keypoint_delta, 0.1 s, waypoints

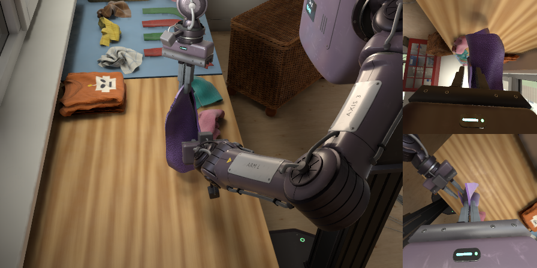R -24 615 895, -7 98 -16, -90 1 44, 3. L 19 766 862, -11 50 86, -99 0 -13, 26. Base. Camera 1717, 2 65 76, 100 -3 0

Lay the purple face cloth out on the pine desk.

R500499500495500501503500497 L499505507499501500499501500 B500500500
